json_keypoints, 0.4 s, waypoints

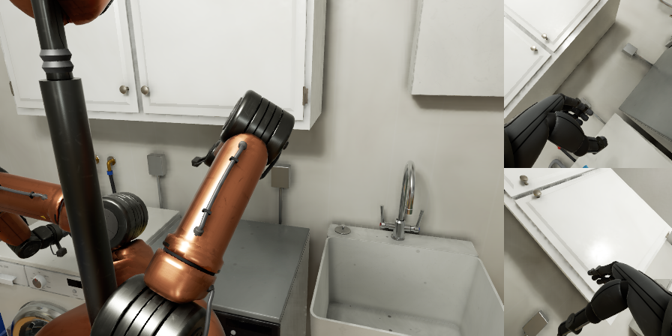R 401 385 1345, 47 68 -57, 31 47 82, 81, tips 13 -10 103, 18 89 104, 3 89 105, -11 90 102. L -22 663 1023, 54 39 -74, -60 -43 -67, 40, tips 13 -13 104, 18 -66 105, 3 -66 105, -11 -66 102. Camera -18 -559 1629, 43 84 -33, 89 -46 -2
{"right": {"points": [345.2, 303.2, 1412.8, 385.6, 360.9, 1303.4, 416.6, 408.7, 1386.4], "thumb": [12.9, -10.5, 103.2], "index": [18.0, 88.7, 104.4], "middle": [3.0, 89.5, 104.9], "ring": [-10.7, 89.9, 102.3]}, "left": {"points": [-87.3, 615.8, 1112.6, -40.2, 649.7, 1003.3, -3.9, 675.7, 1043.6], "thumb": [12.7, -12.9, 104.4], "index": [17.5, -65.5, 105.2], "middle": [3.1, -65.8, 105.1], "ring": [-10.8, -66.1, 102.1]}}

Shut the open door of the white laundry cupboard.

{"right": {"points": [345.4, 303.7, 1413.0, 385.5, 361.1, 1303.3, 416.5, 409.3, 1386.0], "thumb": [12.9, -10.2, 103.7], "index": [18.0, 89.4, 104.4], "middle": [2.9, 89.7, 104.9], "ring": [-10.8, 90.0, 102.3]}, "left": {"points": [-87.2, 615.8, 1112.6, -40.5, 649.4, 1002.9, -3.4, 676.0, 1044.1], "thumb": [12.8, -13.0, 104.4], "middle": [2.9, -65.4, 105.4], "ring": [-10.9, -66.1, 102.0]}}
